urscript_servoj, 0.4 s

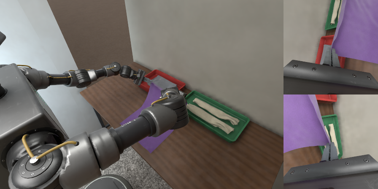R joints 82 12 -121 61 -26 -30 -133, 783 -156 1030, 75 1 -66, 66 0 75, 2. L joints 50 17 -37 50 -37 -15 148, 784 156 1030, 66 -49 -56, -65 0 -76, 2. Torso joints 937. Base. Camera 166 -509 1755, 45 57 -68, 73 -68 -9
servoj([1.4331, 0.2049, -2.1187, 1.0596, -0.4546, -0.5180, -2.3185]) # right
rq_move(251) # right
servoj([0.8717, 0.2948, -0.6476, 0.8763, -0.6460, -0.2542, 2.5911]) # left
rq_move(251) # left
set_torso([0.937])
set_base([0.000, 0.000, 0.0000])

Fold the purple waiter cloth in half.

servoj([1.4405, 0.2051, -2.1175, 1.0630, -0.4590, -0.5215, -2.3184]) # right
rq_move(255) # right
servoj([0.8729, 0.2982, -0.6398, 0.8854, -0.6509, -0.2548, 2.5944]) # left
rq_move(255) # left
set_base([0.000, 0.000, -0.0003])
